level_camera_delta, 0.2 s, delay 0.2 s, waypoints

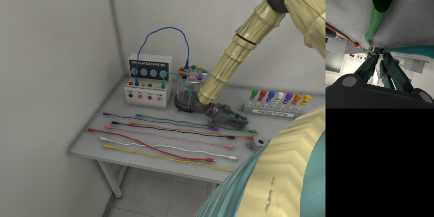R 383 571 547, 91 37 -15, 17 -1 99, 12. Base. Camera 602, -1 66 75, 100 1 0

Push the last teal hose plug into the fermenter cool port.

R489432484507504517494 B500500500
